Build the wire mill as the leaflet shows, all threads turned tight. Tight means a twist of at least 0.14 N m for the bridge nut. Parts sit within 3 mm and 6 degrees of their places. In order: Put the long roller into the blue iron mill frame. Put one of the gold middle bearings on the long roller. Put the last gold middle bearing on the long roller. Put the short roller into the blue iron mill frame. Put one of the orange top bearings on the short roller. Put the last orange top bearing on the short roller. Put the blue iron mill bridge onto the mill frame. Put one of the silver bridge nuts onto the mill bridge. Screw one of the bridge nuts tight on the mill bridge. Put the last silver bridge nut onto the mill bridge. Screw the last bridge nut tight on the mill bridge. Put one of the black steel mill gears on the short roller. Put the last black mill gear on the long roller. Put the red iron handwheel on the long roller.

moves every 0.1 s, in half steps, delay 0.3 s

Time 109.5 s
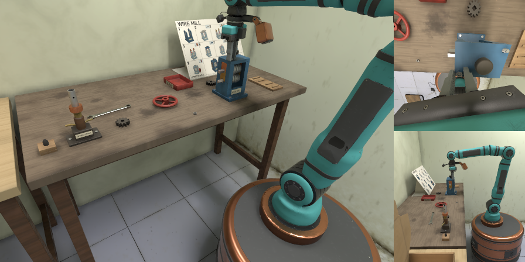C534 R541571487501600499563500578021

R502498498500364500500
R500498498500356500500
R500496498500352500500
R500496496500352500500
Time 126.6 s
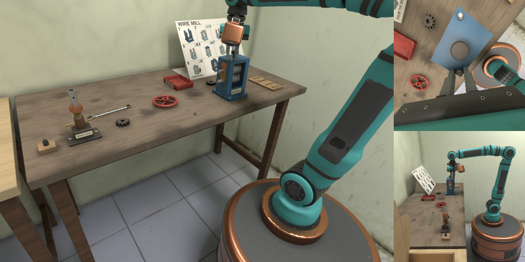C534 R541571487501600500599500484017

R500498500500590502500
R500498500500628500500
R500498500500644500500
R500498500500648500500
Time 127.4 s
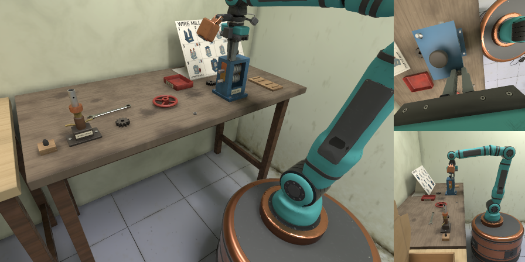C534 R541571487500600499540499409012

R502498498500648498500
R502498498500648498500
R502498498500648498500
R502498498500648498500
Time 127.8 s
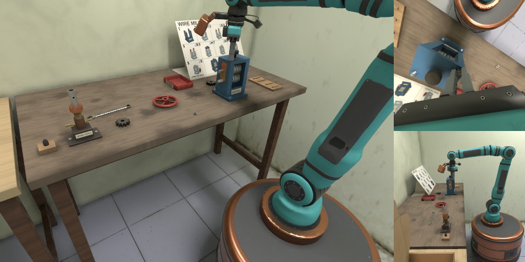C534 R541571487500600499460499409012

R500498498500648498500
R500498498500648498500
R500498498500648498500
R500498498500648498500
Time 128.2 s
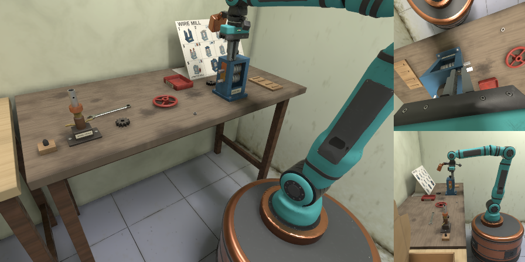C534 R541571487499600499405499468012

R500498498500648498500
R500498498500648498500
R500498498500648498500
R500498498500648498500
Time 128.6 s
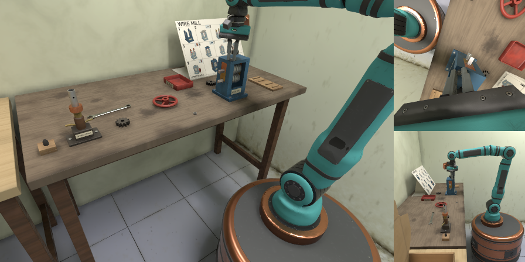C534 R541571487500600500413500549012

R500498498498648500500
R500498498498648500500
R500498498498648500500
R500498498498644500500
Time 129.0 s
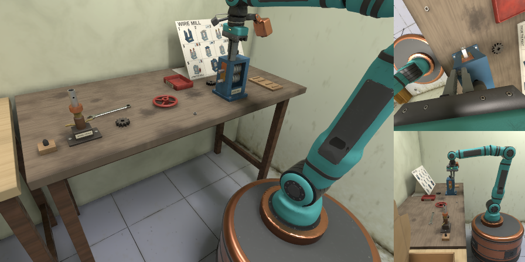C534 R541571487500600500477500597012

R500498498498610500500
R500498498498564500500
R500498498500526500500
hold
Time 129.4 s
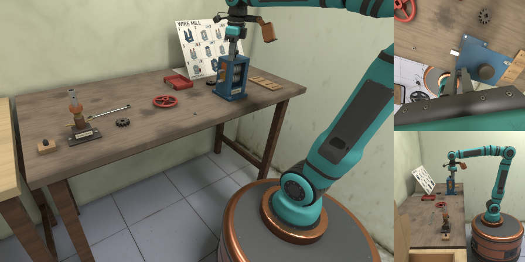C534 R541571487500600500553500585012

hold
hold
R500498498500500500510
R500498498500500500509
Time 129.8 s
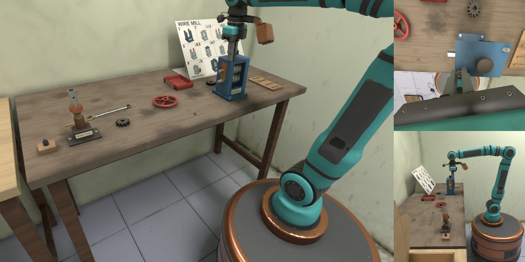C534 R541571487500600500563500578012

hold
hold
R500498498500482500500
R500498498500440502500
R500498500500396502500
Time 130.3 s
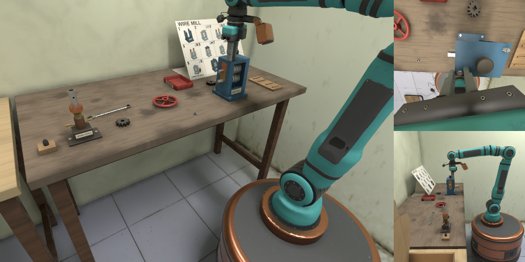C534 R541571487500600500563500578021

R502498500500368502500
R502498498500356500500
R502498498502354500500
R502498498502352500500
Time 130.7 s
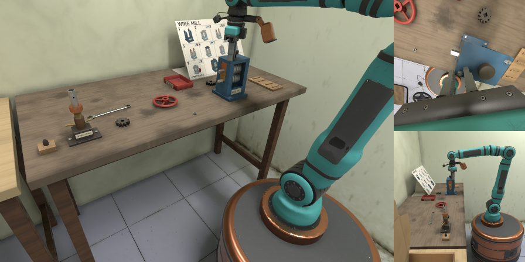C534 R541571487500600499523501597021

R502498498502352500500
R502498498500352500500
R500498498500352500500
R500498498500352502500
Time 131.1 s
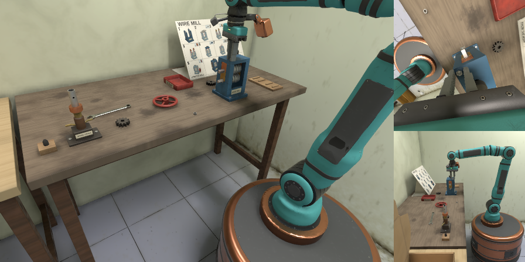C534 R541571487500600499444501583021

R500496498500352502500
R502496498500352502500
R502498498500352502500
R502498498500352502500
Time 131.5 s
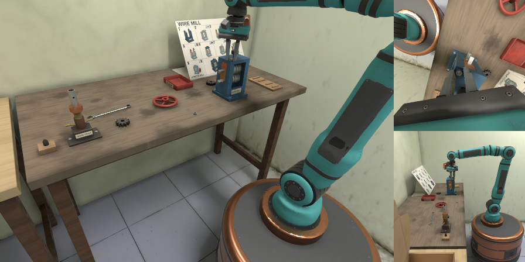C534 R541571487500600499401501514021

R502498498500352502500
R502498498500352502500
R502498498500352502500
R500498498500352502500
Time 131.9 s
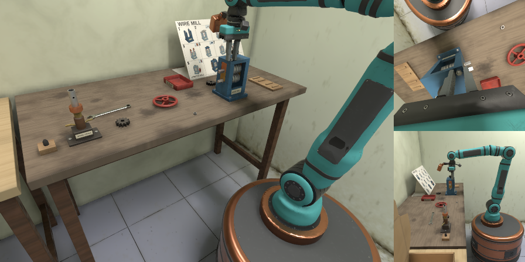C534 R541571487500600499423500436021

R500498498500352502500
R500498498500352500500
R502498500500352500500
R502498500500352500500
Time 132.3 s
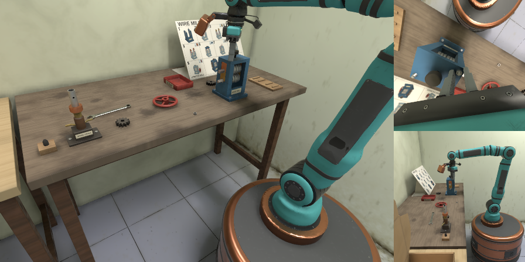C534 R541571487500600500495500400021

R502498500498352500500
R500498498498352500500
R500498498500364500500
R500498498500404500500
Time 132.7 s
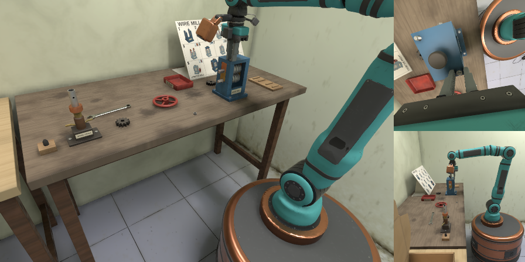C534 R541571487500600500571500429021

R502498498500448500500
hold
hold
hold
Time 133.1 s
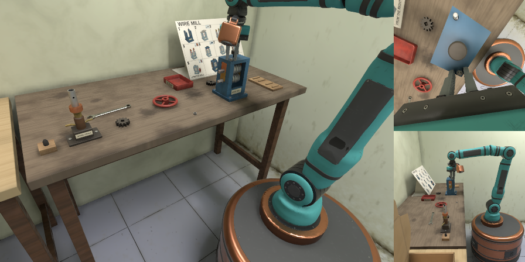C534 R541571487500600500599500483021

R502498498500500500479
hold
R502496498500508500500
R500496498500546500500
R500496498500590500500
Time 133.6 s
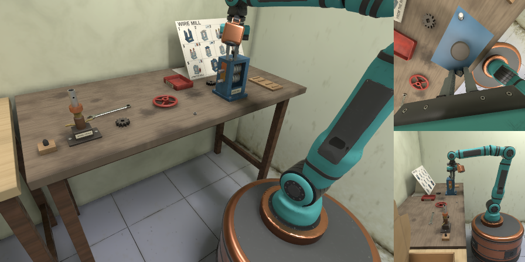C534 R541571487500600500599500485013

R500496498500626500500
R500496498500640500500
R500496498502644500500
R500496498502644500500
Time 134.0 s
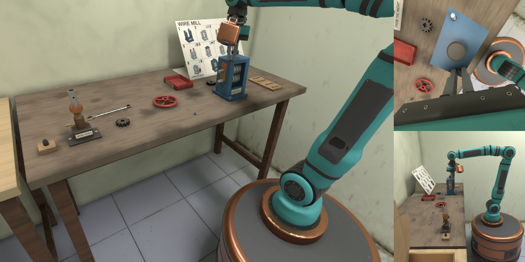C534 R541571487500600500591500457012

R500496498502646500500
R500496498500646500500
R500496498500646500500
R500496498500646500500
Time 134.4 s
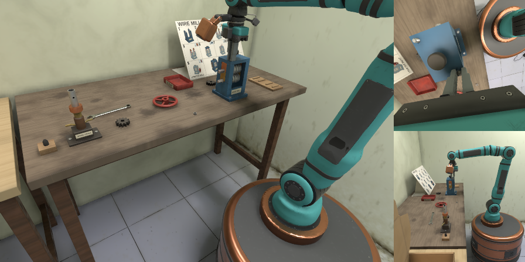C534 R541571487500600500532500405012

R500496498500646500500
R500496498500646500500
R500496498500644500500
R500496498500644500500
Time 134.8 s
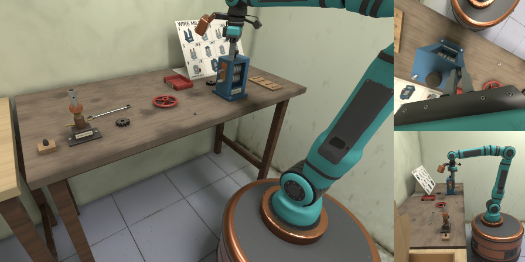C534 R541571487500600499453500412012

R500496498500646498500
R500496498500646498500
R500496498500646498500
R500496498500646498500
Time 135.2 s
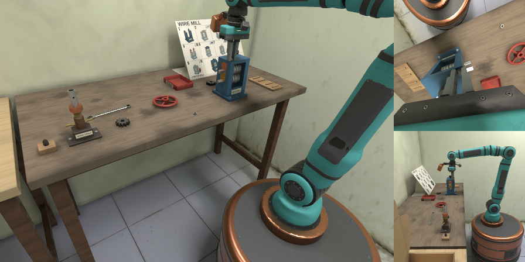C534 R541571487500600500403499474012

R500496498500646500500
R500496498500646500500
R500496498500638500500
R500496498500600500500
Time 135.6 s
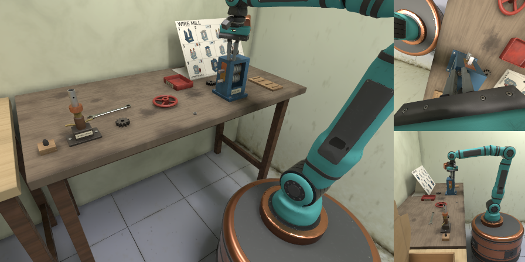C534 R541572487500600500415500553012

R502496498500558500500
hold
hold
hold
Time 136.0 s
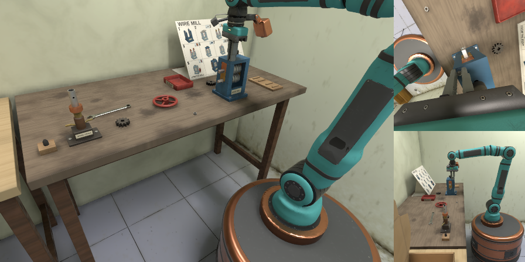C534 R541572487500600500468500595013

hold
R502496498500504500513
hold
hold
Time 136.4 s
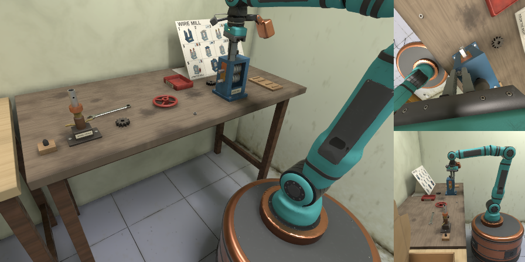C534 R541572487500600500473500596013

hold
hold
hold
R498472494500490500500
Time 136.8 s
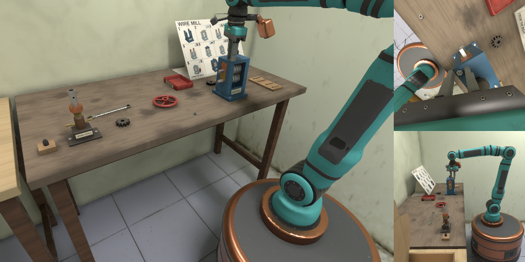C534 R541571487500600500474500597026

R490450486500476500500
R465452461500450500500
R441480433498428500506
R420518414498410500500
R414548406498402500500
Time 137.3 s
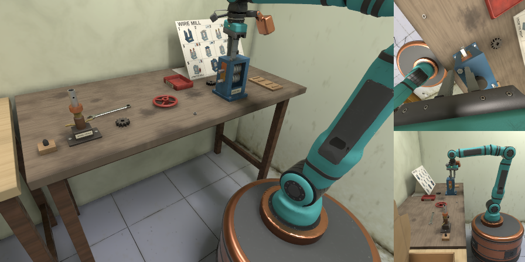C534 R539566485500600500464500593026

R414568404500398500500
R416580406500398500500
R418588408500398502500
R420594412498398502500
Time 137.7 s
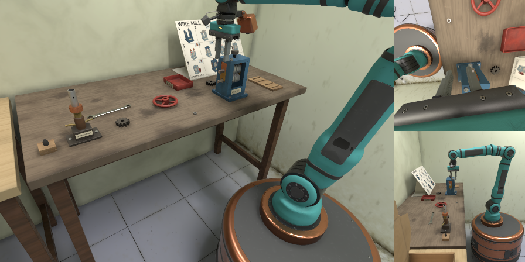C534 R526571471501600500422501563032

R426598418498400502500
R434602425498402502500
R449602441498412502500
R463598457498424502500
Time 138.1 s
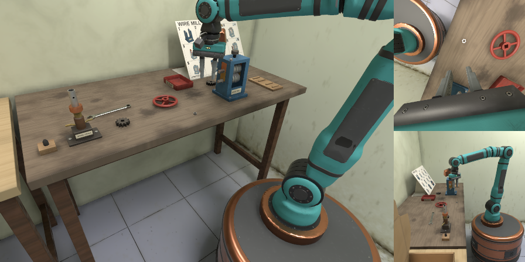C534 R513586457501600500401501511032

R477584472500446502500
R490570484500466502500
R498546492
hold
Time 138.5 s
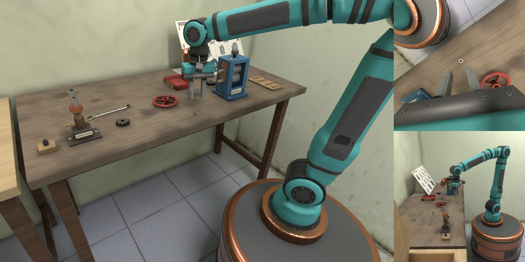C534 R506602449501600500406501466032

R502506500500498502500
hold
hold
hold
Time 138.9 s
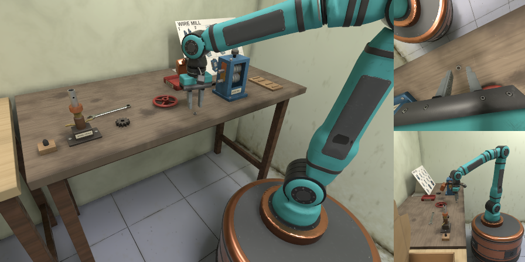C534 R505608448501600500408500460032

hold
R502508500500522500500
R504518500500546500500
R504528502500564500500
R504530502500568500500
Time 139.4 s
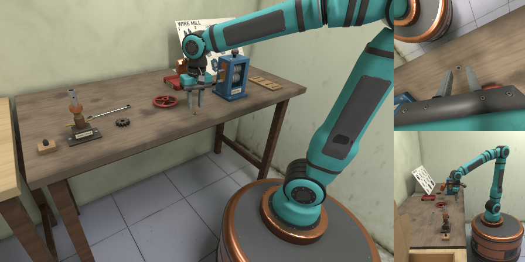C534 R505608448500600500408500461032

R504528502502550500500
R504526500502528500468
R502518498
hold
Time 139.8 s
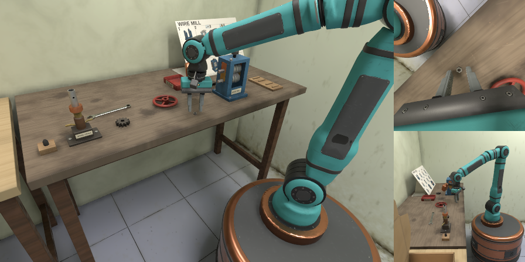C534 R506613449500600500400500495032

hold
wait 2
R502476502500486500500
R506446508500470500500
R516418520500442500500
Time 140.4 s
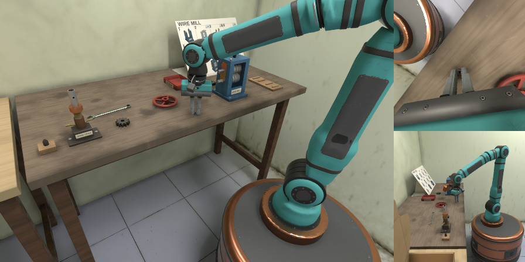C534 R506615449500600500400500500012

R529404531500420500500
R537404545500404500500
R543408553500398500500
R547414559500396500500
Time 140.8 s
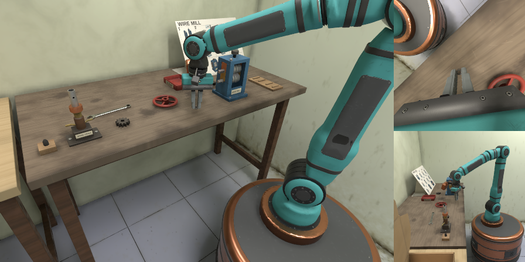C534 R507605452500600500403500474012

R549418563500396500500
R551422565500396500500
R553422567500396500500
R553426567500396500500
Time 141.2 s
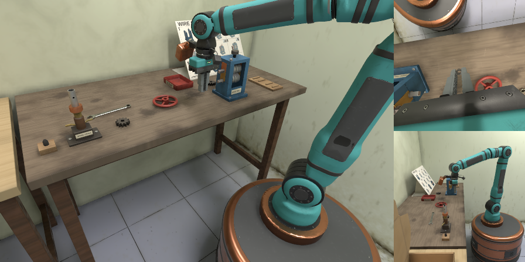C534 R514591461500600500433500426012

R555426569500396500500
R555428569500396500500
R556428571500396500500
R556430571502396500500
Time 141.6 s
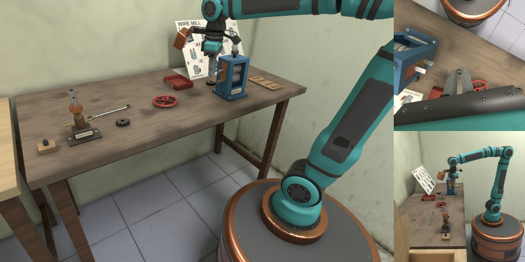C534 R523579472500600500485500401012

R556432573502396498500
R558436573502394498500
R560438575500394498500
R560442577500396498500
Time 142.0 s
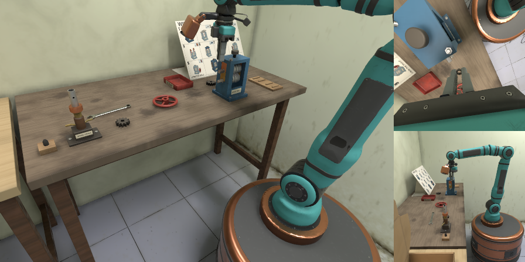C534 R531568484499600500542500409012

R562448579500396500500
R564462583500396498500
R564480583500396498500
R556512573502400498500
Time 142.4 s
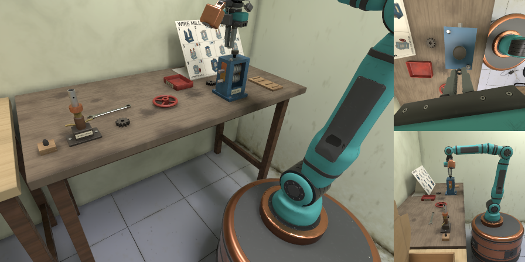C534 R541558496499600499585500448012

R545544557502406500500
R529562533502426500500
R516564518500450498500
R506544504500474498500
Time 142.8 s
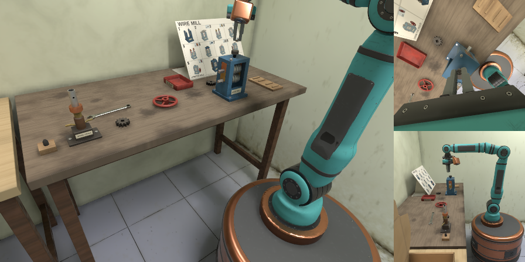C534 R550558509500600499600500502012

hold
hold
hold
hold
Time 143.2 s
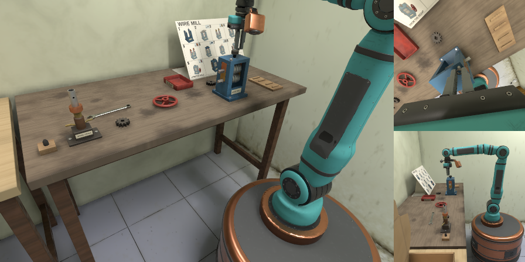C534 R552567511501600499597500524012

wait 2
R500502500500498500500
R498504500
R498508500
R500510498
R500512498
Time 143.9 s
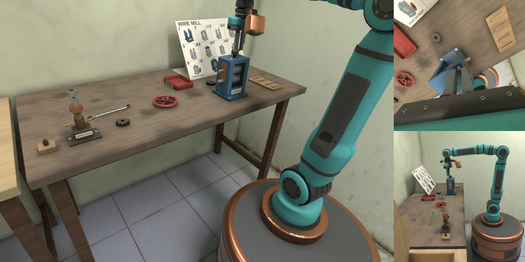C534 R551567511500600499597500525012

R502514498
hold
hold
hold
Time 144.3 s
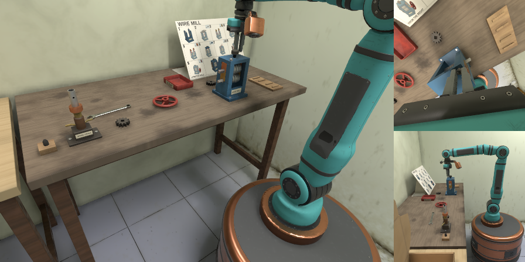C534 R551569511501600499597500525012

R500502498500546502500
R500502498500592502500
R500502498500632502500
R500502498500644500500
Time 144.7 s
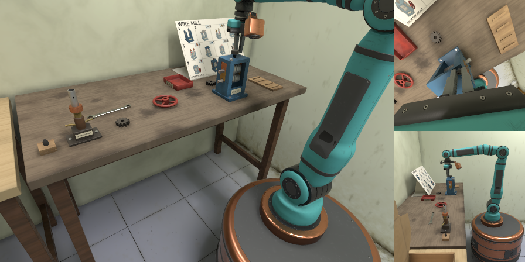C534 R551570511500600499598500522012

R500502498500648500500
R500502498500648502500
R500502498502650502500
R500502498502650502500
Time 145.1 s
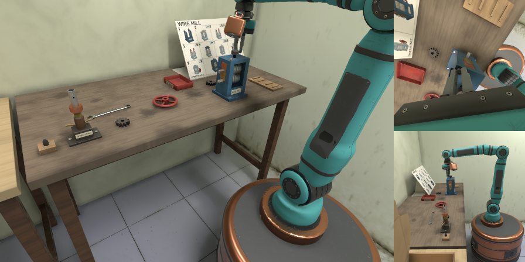C534 R551570511500600499586500449012

R500502498500650500500
R500502498500650500500
R500502498500650500500
R500502498502650500500
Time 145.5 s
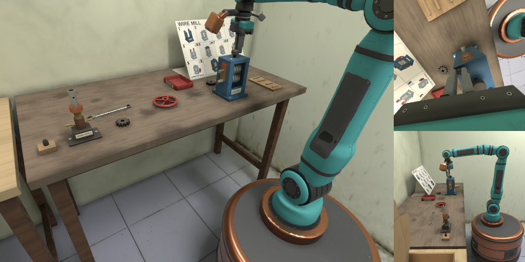C534 R551570511499600500520500402012

R500502498502650500500
R500502498500650500500
R500502498500650500500
R500502498500650500500
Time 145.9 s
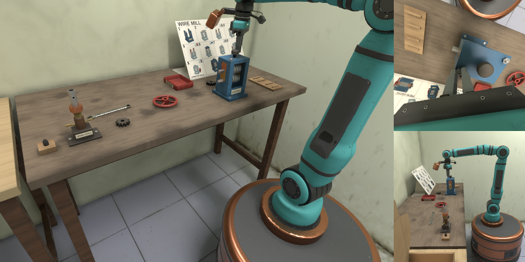C534 R551570511500600500441500419012

R500500498500648500500
R500500498500650500500
R500500498500650500500
R500500498500650500500
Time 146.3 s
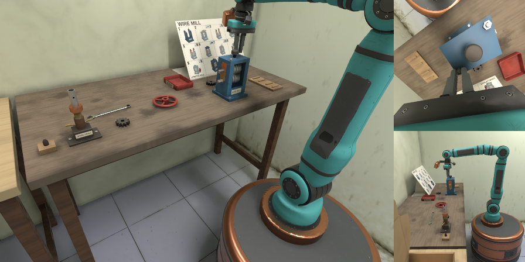C534 R551570511500600501401500489012

R500500498500650500500
R500500498500648500500
R500500498500650500500
R500500498500650500500
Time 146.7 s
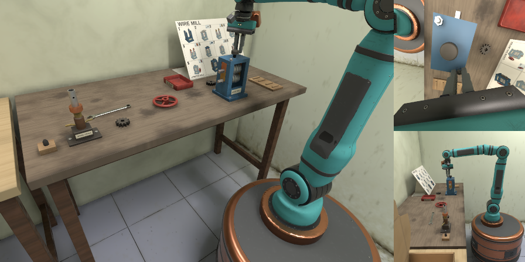C534 R551570511500600500425500566012

R500500498500650500500
R500500498500650500500
R500500498500648500500
R500500498500642500500
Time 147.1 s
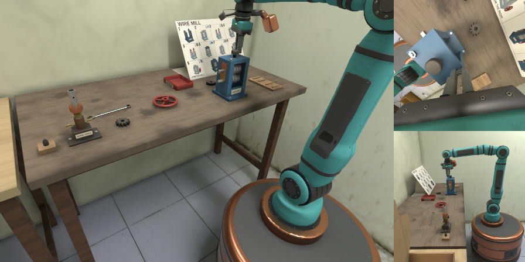C534 R551570511501600500499500600012

R500500498500604502500
hold
hold
R500500498500506500500
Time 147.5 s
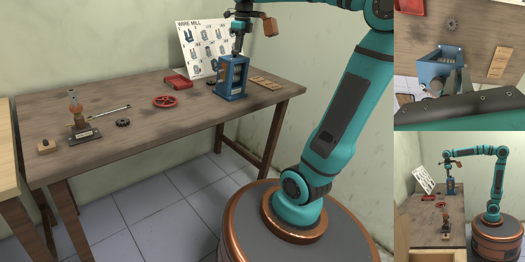C534 R551570511501600500569500572012

hold
hold
hold
R500500498500500500510
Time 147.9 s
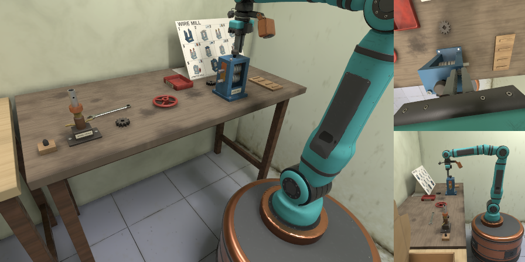C534 R551570511501600500576500565012

R500500498500500500509
hold
hold
R502496498500476500500
R502496500500432500500
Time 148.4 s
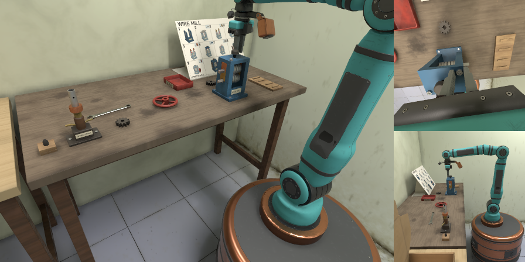C534 R551570511501600499576500566021

R502498500500390500500
R500498500500364500500
R500498498500354500500
R500498498502352500500
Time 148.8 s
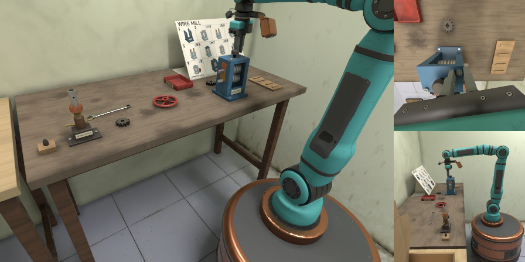C534 R551570511501600499554500584021

R502498498502352500500
R502498498502352500500
R500498498500352500500
R500498498500352500500
